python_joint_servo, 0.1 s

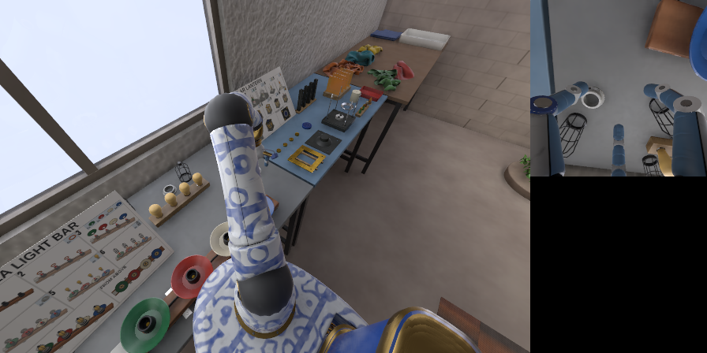R joints 33 44 -20 90 18 49 -132, 413 -378 920, -1 0 -100, 31 95 0, 86, tips 0 -56 147, 42 24 147, -41 24 147. Torso joints 580. Base. Camera -11 90 1601, 40 -51 -76, -78 -62 0
arm.servo_j([0.574, 0.776, -0.354, 1.566, 0.318, 0.861, -2.304])
arm.gripper.move(0.086)
arm.move_thumb(0.000, -0.056, 0.147)
arm.move_index(0.042, 0.024, 0.147)
arm.move_middle(-0.041, 0.024, 0.147)
torso.move(0.580)
base.move(0.000, 0.000, 0.000)

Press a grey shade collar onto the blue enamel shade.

arm.servo_j([0.613, 0.924, -0.346, 1.334, 0.339, 0.932, -2.337])
arm.gripper.move(0.073)
arm.move_thumb(0.000, -0.047, 0.147)
arm.move_index(0.036, 0.020, 0.147)
arm.move_middle(-0.037, 0.021, 0.147)
